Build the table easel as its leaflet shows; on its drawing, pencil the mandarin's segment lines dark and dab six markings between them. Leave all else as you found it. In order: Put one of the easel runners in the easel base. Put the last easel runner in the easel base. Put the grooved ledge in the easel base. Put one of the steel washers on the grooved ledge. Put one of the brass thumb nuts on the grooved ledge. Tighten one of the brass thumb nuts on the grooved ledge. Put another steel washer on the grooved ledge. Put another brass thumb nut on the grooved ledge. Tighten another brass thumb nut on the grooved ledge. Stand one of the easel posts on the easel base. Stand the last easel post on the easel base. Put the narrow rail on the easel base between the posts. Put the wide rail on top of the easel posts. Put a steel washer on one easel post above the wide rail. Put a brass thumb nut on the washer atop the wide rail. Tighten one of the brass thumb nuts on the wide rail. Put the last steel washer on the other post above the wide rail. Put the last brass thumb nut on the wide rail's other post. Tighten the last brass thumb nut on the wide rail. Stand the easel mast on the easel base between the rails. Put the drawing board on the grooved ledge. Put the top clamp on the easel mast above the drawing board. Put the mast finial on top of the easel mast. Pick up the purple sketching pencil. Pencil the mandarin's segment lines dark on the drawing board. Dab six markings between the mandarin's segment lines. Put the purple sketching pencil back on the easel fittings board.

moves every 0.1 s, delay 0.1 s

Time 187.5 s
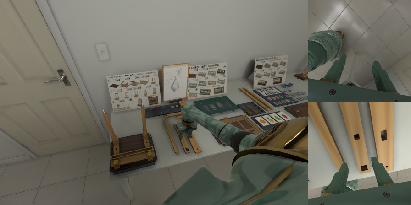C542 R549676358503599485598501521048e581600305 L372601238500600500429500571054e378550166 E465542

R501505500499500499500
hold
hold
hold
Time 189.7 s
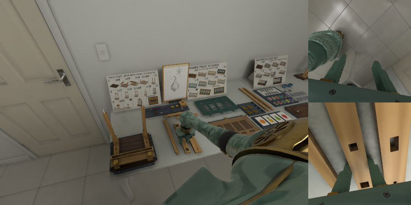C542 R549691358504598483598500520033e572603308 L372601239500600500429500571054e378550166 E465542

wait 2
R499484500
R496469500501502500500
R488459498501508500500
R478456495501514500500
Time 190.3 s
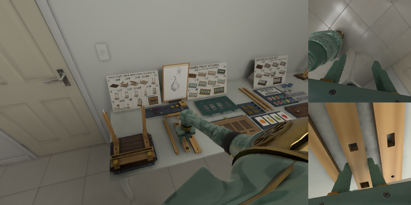C542 R549685358503599484598500519033e576602306 L372601239500600500429500571054e378550166 E465542

R470455494501516500500
R467457493501517499500
R466459493501517500500e497499505
R466459493501517500500e494498507
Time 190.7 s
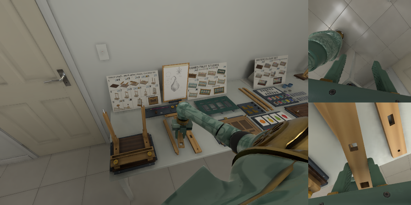C542 R538667355500599485600499497033e581600306 L372601239500600500429500571054e378550166 E465542

R465459493500517500500
R465459493500517500500
R465459493501517500500
R465458493501517500500
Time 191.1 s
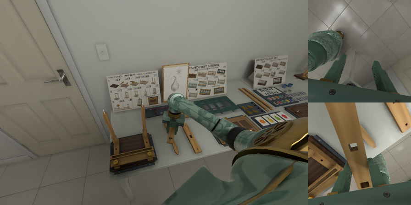C542 R523650352497599487596499473033e578598310 L372601239500600500429500571054e378550166 E465542

R465458493500516501500
R465458493500517501500
R465458493500517501500e483483523
R465458493500517501500e480482523
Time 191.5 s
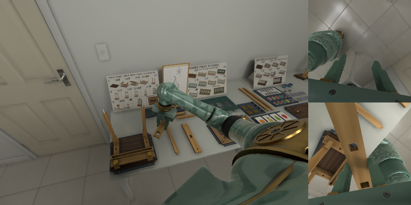C542 R509632349494599489587500450033e574592319 L372601239500600500429500571054e378550166 E465542

R465459493500517501500e479479524
R465459493500517501500e477476524
R465459493499517501500e475475522
R463460495499517502500
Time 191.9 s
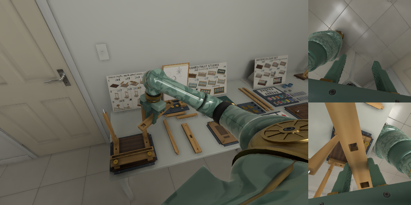C542 R494615346491599492572501430033e565583329 L372601238500600500429500571054e378550166 E465542

R460465499499516502500
R456472504499516501500
R453481511499517501500
R451490517500517502500e452494499
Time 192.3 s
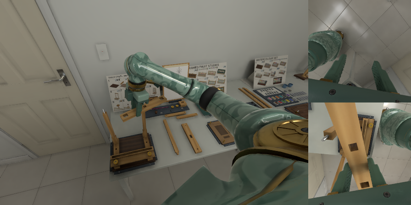C542 R477601346488599492553500415033e551573336 L372601239500600500429500571054e378550166 E465542

R451498520500516502500
R454503521500516502500
R466506516500512502500
R480508510501507502500
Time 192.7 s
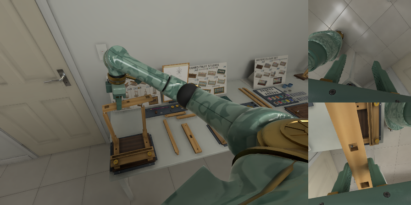C542 R457599354485599494531499405033e530570335 L372601239500600500429500571054e379550166 E465542

R492507505
R498504502501501501500
R500501501500501500500
hold
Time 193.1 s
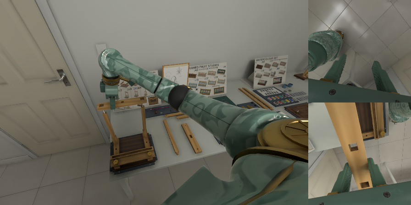C542 R451601356483598496524500403033e525570333 L372601239500600500429500571054e378550166 E465542

hold
hold
R501506500501499501500
R501513500
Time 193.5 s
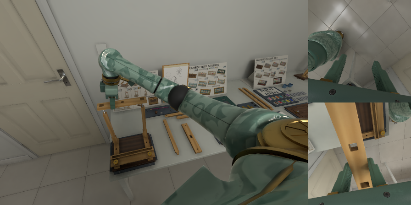C542 R451601357483598496524500403033e525570333 L372601239500600500429500571054e379550166 E465542

R500517500500499501500
R500516499
R501510499
R501504499
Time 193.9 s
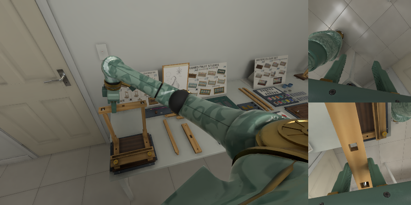C542 R451608356482598496525500403033e526574331 L372601239500600500429500571054e379550166 E465542

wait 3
R500500500
R501502500
R501503500
R501503500
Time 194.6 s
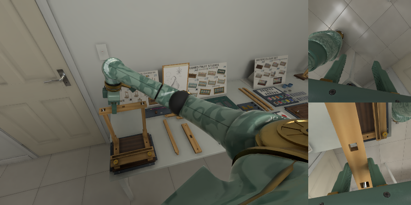C542 R451609357482598496525500403033e526575331 L372601239500600500429500571054e379550166 E465542

R500504499
R500505499
R501505500
R501503500
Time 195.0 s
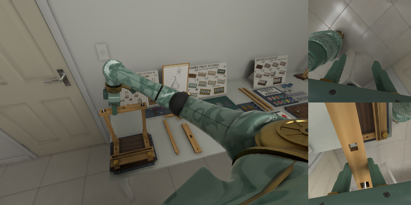C542 R451611356482598496525500403033e526576331 L372601239500600500429500571054e379550166 E465542

hold
hold
hold
R500506500
R500519500
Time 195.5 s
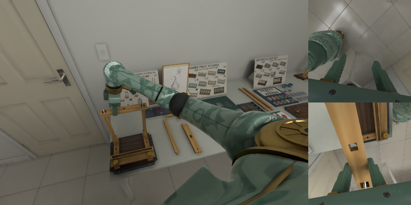C542 R451612357482598496525501403033e526576330 L372601239500600500429500571054e379550166 E465542

R501529500
R501532499
R501531499501500500500
R501531499
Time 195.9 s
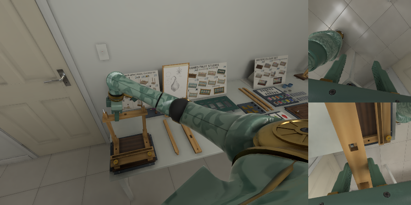C542 R451625356482598496525500403033e526581328 L372601239500600500429500571054e379550166 E465542

R501531500
R500531500
R501531500
R501531499
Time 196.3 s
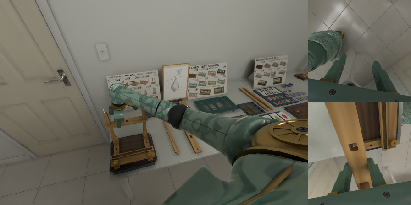C542 R451638357482598496525501403033e525585325 L372601239500600500429500571054e379550166 E465542

R500531499
R500532500
R500531500500501500500
R501531500
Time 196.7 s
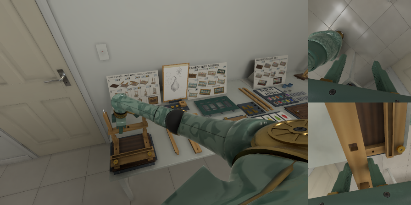C542 R451652357482598496525501403033e523588321 L372601239500600500429500571054e379550166 E465542

R501524500
R501511500
hold
hold
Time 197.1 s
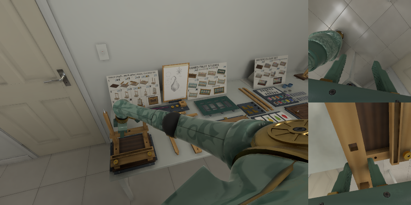C542 R451660357482598496525501403033e520589319 L372601239500600500429500571054e379550166 E465542

hold
hold
R500501500
R500503500
R500504499
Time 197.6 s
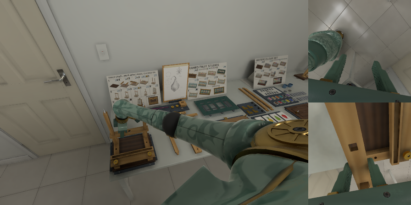C542 R451660357482598496525501403033e520589319 L372601239500600500429500571054e379550166 E465542

R501504500
R501505500
R501505500
R500499500
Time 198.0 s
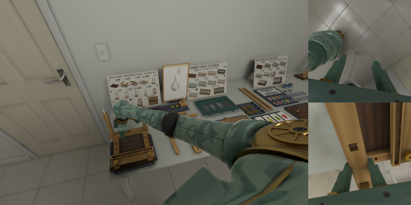C542 R451662357482598496525501403033e518589318 L372601239500600500429500571054e378550167 E465542

hold
hold
hold
hold
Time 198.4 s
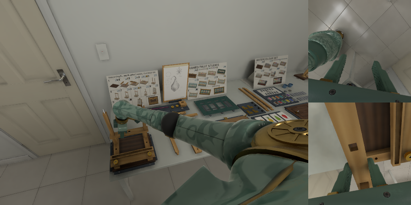C542 R451662357482598496525501403033e519589318 L372601238500600500429500571054e379550166 E465542

hold
hold
R501500500500500500511
hold
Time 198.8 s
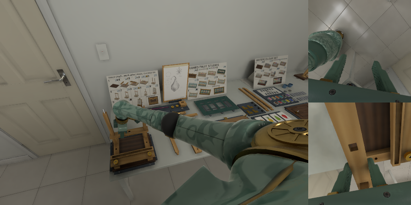C542 R451662357482598496525501403033e519589318 L372601239500600500429500571054e379550166 E465542

hold
hold
R500496500
R500487500
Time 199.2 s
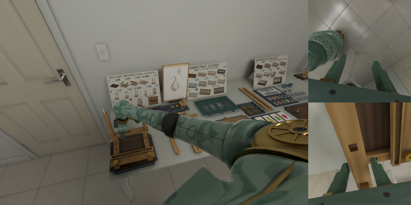C542 R451662357482598496525501403044e519589318 L372601239500600500429500571054e379550166 E465542

R501479496
R504477485
R509478473500501500500
R517479464499504499500
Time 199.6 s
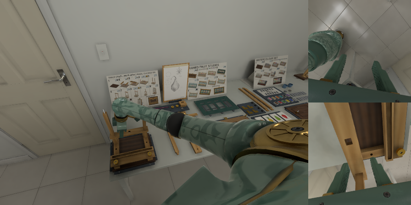C542 R452653353482598497524501403044e524591319 L372601239500600500429500571054e379550166 E465542

R526484463497508498500
R538496470495513497500
R546508479493518496503
R550516486493520495500
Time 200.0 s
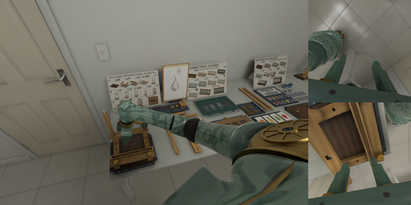C542 R465649339484599495510497401046e540597318 L372601239500600500429500571054e379550166 E465542

R551519491493520495500
R552519495494520495500
R553517499494520494500
R553515504495519494500
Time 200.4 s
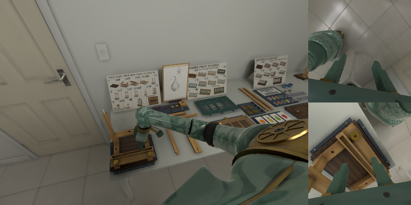C542 R486657336489599491480489403047e559600316 L372601239500600500429500571054e379550166 E465542

R552513507495519494504
R552511511495520494500
R552509514496520494503
R551509515496519494500
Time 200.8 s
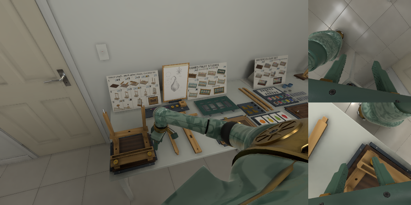C542 R508662340494599486452485414052e574597314 L372601239500600500429500571054e378550166 E465542

R551509515496519494500
R551509515497519493500
R551508515497519493500
R551508515497519493503
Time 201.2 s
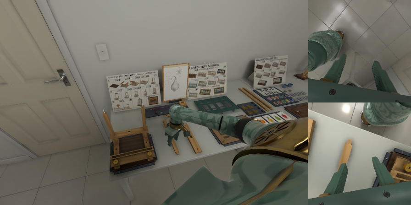C542 R530666346498598482428486432052e585591313 L372601239500600500429500571054e378550166 E465542

R551508515498520493504e513493497
R551509515498519492500
R551510515498519492500
R550512515498519492500
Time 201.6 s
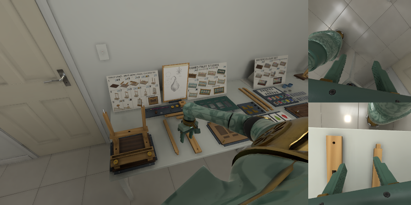C542 R552670353503598478411492456056e591588312 L372601239500600500429500571054e378550166 E465542

R544515512499517493500
R527517508500511495500
R511517503
R502511501500501499500
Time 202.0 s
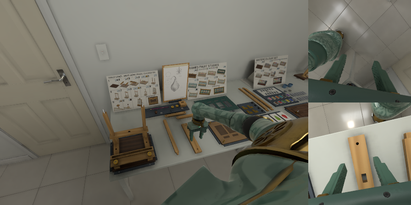C542 R567677357506597475403499476056e590588313 L372601239500600500429500571054e378550166 E465542

R500505500
R499501500
hold
hold
R499507499
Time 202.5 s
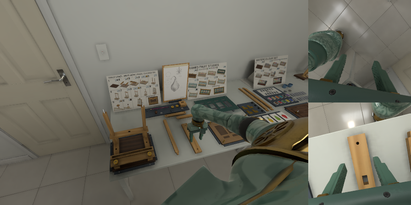C542 R567679358506597475403500476056e588590313 L372601239500600500429500571054e378550166 E465542

R499515499501501501500
R499519499
R499518499
R500517499500500500500
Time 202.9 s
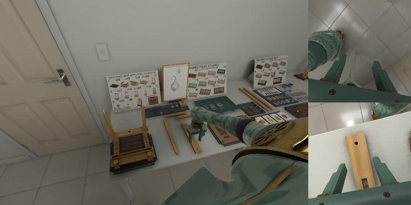C542 R567684357505597475403499477056e584592313 L372601239500600500429500571054e378550166 E465542

R500516500
R500510500
hold
hold
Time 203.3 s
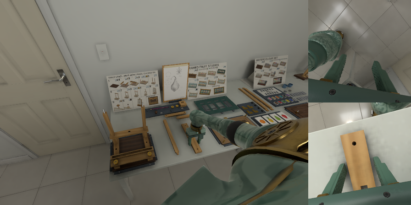C542 R566691357505597475403499477056e578595313 L372601239500600500429500571054e379550166 E465542

hold
hold
R500500500500500500460
R500500500500500500460
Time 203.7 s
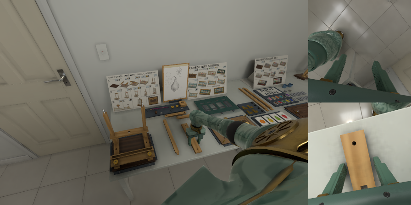C542 R566691357505597475403499477053e579595313 L372601239500600500429500571054e378550166 E465542

R500500499500500500460
R500500499500500500490
R501500500500500500490
R501500500500500500490
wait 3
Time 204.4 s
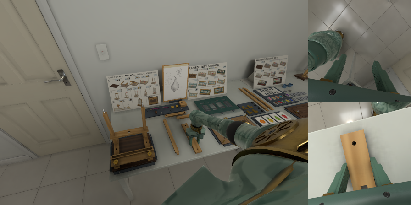C542 R567691357505597475403499477043e579595313 L372601239500600500429500571054e378550166 E465542

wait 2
R499485501
R496469502500498500500
R489458505501492501500
R481454508502486502500
